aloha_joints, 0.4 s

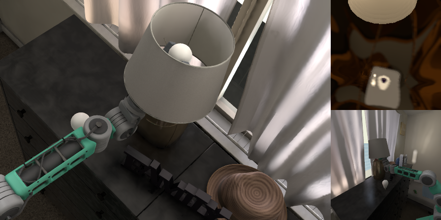R joints 50 14 18 67 7 -63 169, 476 -526 397, 33 -47 82, 91 40 -13, 58. Torso joints 516. Camera -161 -346 1271, 48 -15 -87, -2 -99 16
[0.868, 0.237, 0.311, 1.169, 0.122, -1.106, 2.942, 0.53, 0.516]

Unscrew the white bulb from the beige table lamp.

[0.947, 0.238, 0.309, 1.172, -0.158, -1.106, 2.877, 0.51, 0.516]
